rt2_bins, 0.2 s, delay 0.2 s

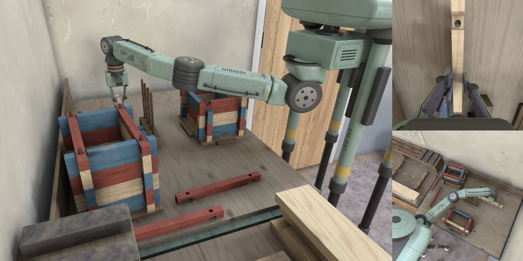R 750 -442 883, 0 0 -100, -100 0 0, 19. Base. Camera 843 673 1340, -32 -82 -47, -93 36 1

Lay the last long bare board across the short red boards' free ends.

0 124 130 166 128 128 128 234 128 128 128
